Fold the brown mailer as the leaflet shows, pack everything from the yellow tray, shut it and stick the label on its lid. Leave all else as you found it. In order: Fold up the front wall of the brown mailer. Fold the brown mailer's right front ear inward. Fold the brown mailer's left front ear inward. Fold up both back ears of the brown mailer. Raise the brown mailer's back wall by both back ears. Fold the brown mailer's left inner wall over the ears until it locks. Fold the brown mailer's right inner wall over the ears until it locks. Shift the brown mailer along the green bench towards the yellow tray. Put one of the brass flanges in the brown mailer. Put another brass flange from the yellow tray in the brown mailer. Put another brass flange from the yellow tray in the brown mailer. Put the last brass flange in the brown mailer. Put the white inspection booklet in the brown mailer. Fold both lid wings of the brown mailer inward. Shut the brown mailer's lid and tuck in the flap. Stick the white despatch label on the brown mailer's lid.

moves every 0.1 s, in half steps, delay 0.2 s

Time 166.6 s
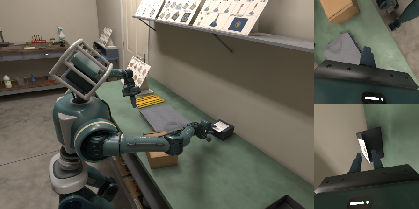C527 R598671519578531554474595482030e520632428 L467650539524594474410532532000e389610590

hold
R500498500500500500470
hold
hold
hold
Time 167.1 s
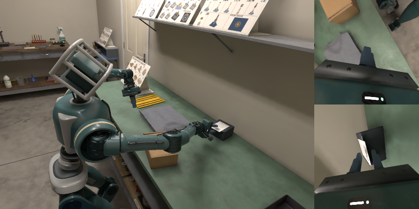C527 R600671520579531553474595482021e520632430 L467650539524594474410532532000e389610590

hold
hold
R496508497500500502500
R491488493
R484464486
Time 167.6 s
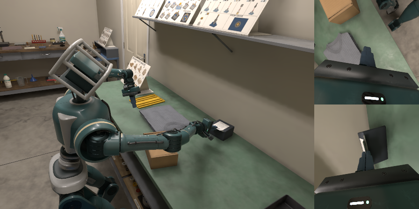C527 R600670521579530554476595483000e520632430 L466650539524594474411532532000e389610590

R477446479
R471450476
R469456476
R465456473
R444458464e501464446
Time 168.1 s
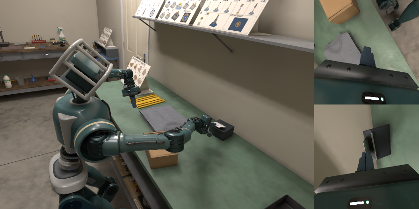C527 R595661517579531554475595482000e521625421 L467650539524594474410532532000e389610590

R425462460e498466439
R412470476e496472455
R407476500 L508498501
R402482525 L545496510498496500500
R402486539 L584492519494494501500e563482494
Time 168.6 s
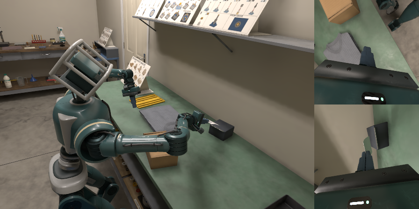C527 R578651508578531554474595482000e521617407 L467650539524594474410532532000e389610590

R401488547 L604492524492492501500
R399488549 L605490526494490499500
R397488549e493488570 L605490526494490499500
R397488547e488486575 L606488524494492499500
R399488547e483488580 L606490524492492499500
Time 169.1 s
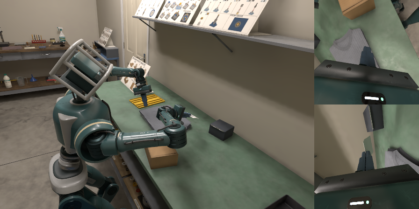C527 R551647518578531554474595482000e521614417 L487648544524592471409532525000e405607588

R401490545e479490580 L605490526492492499500
R401488545 L605490526494490499500
R406488542500502500500 L600492523494492499500
R442494527 L561494514496494497500
R481498510 L522498505
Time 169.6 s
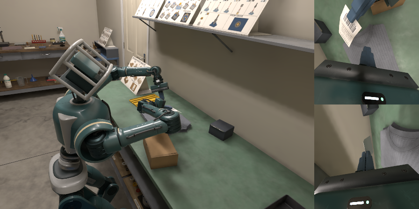C527 R523643531578531554475595482000e516611438 L516645550526591467407532515000e428606579

hold
hold
hold
hold
hold
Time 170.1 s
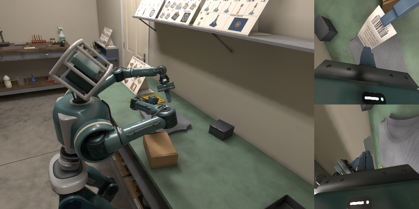C527 R516642534579531553474595482000e513611444 L524645552528590466407534513000e434607575

L500498502
hold
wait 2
B498500496
B491500485
B481500470
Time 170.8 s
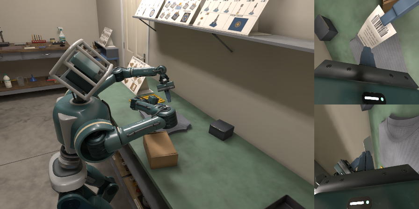C527 R516642534579531553474595482000e513611444 L523645552528590466407534513000e434607575

B472500455
B465500442
B460500435
B458501431
B458501431
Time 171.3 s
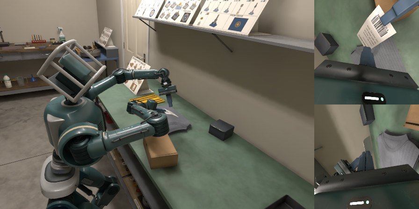C527 R515643514585531542472595486000e501611425 L525645531523590462409534525000e439607566

B461501435
B466500444
B473500456
B482500470
R502502502500500500500 B492500486
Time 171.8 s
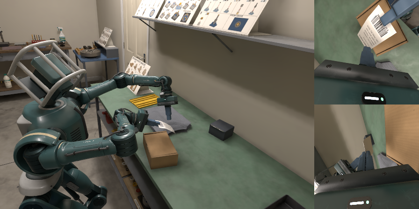C527 R506642477593531520470595493000e471611395 L519644492513590458418534546000e445607546

hold
hold
hold
hold
hold
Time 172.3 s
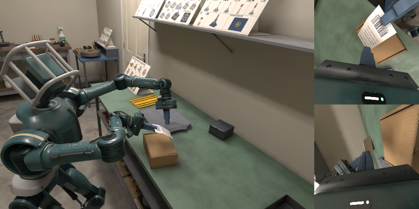C527 R503643470594531515469595495000e463611389 L517645483511590457420534550000e445607541

hold
R498532500
R494566497 L500506498
R494580497 L502536482
R494576497 L504570468
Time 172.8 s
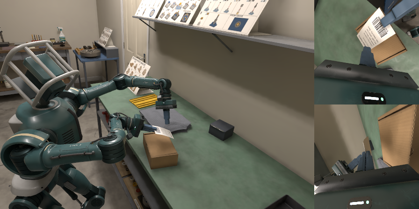C527 R503647470594531515469595495000e463612390 L517645483511590457420534550000e445607541

R492558497e500528512 L503586460500502500500
R490542499 L503586462e514532486
R488532498 L501570476e509526493
R486530496 L501552492e504522501
R488520496 L500546500e502522502
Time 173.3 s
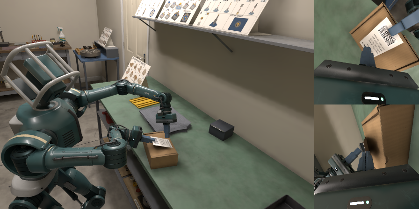C527 R501663469594531515470595495000e464621392 L518663475510590457421533551000e448615539

R496506497500500500514 L502534502
L500518500
R500500500
hold
R494498499
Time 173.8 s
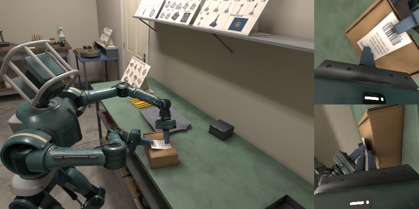C527 R499667469594531515470595495013e464623393 L518671474511590457421534551000e449619539

R471486494
R447474487502502500540
R457472472500502500540
R481476459500500500537
R496478451
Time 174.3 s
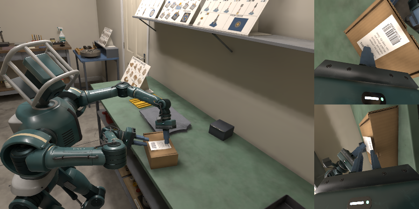C527 R491663467594531515470595495027e464623392 L518671474511590457421534551000e449619539

R499478449 L500508500
R496476451 L492492499
R496478451 L482480496
R496478451 L463482491
R496478455 L451498489
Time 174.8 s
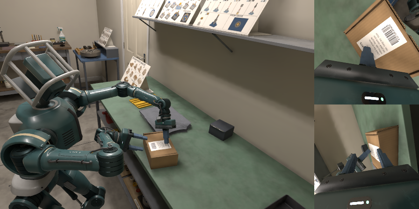C527 R489657454594531515470595495060e464618380 L517670474511590457421534551000e449618539

R498486473 L463518491
R499496492 L484528496
L496522499
hold
hold
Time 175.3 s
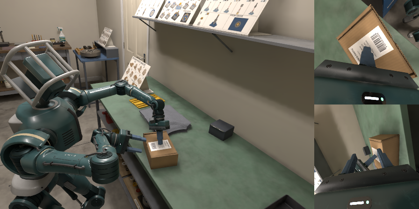C527 R488653446594531515470595495060e462615370 L509671472511590457421535551000e446618545

L498508500
L490492499
L480480495
L463482491
L453498488
L463518491
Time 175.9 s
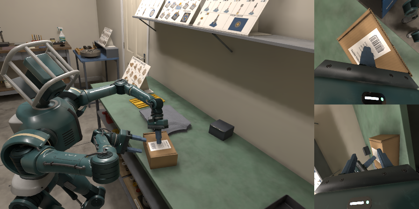C527 R488653446594531515470595495060e462616371 L506669472511590457421534551000e445616545

L482528496e497500504
Re500492500 L496522499
R500500498
hold
L500508500
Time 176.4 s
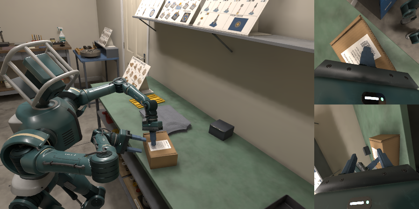C527 R488653446594531515470595495060e461615371 L500671470512590457421534551000e443615549

L500492500
L498476500
L500474498
hold
hold
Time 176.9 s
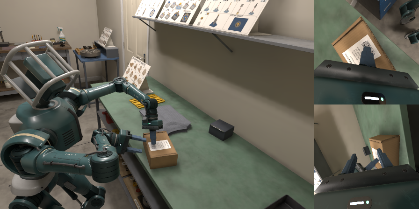C527 R488653446594531515470595495060e461615371 L499669470511590457421534551000e442614549

hold
hold
hold
R502500500
hold
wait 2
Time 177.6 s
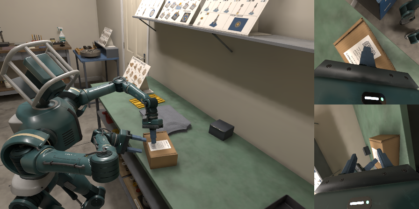C527 R488653446594531515470595495060e461615371 L500668470511590457421534551000e442614548

L486486516500500500540
L471474532500500500540
L466466542500500500540
L466468540500500500540
L466468540500500500540
L466468540502500500540
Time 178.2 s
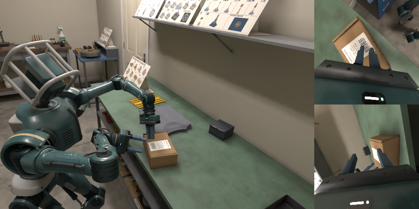C527 R488653446594531515470595495060e461615371 L495663476511590457421534551020e438612554

L466468540502500500532
L467468538
L467468538
L469472536
L481482522
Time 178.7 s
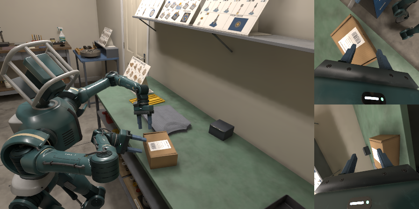C527 R488653446594531515470595495060e461615371 L486654486512590458421534551065e427610563

L493494507500502502500
hold
hold
hold
hold
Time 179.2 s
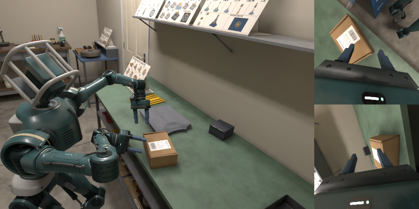C527 R488653446594531515470595495060e461615371 L482650491511590458421534551070e422610567

hold
hold
hold
hold
hold
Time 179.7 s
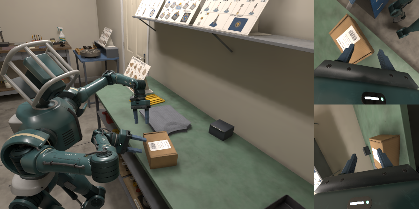C527 R488653446594531515470595495060e461615371 L482650491510590458421533551070e422610567

hold
hold
hold
hold
hold
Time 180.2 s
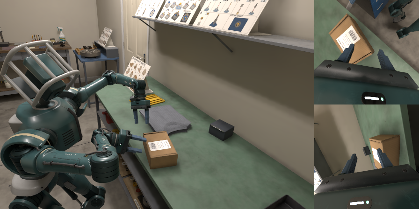C527 R488653446594531515470595495060e461615371 L482650491510590458421533551070e422610567

done
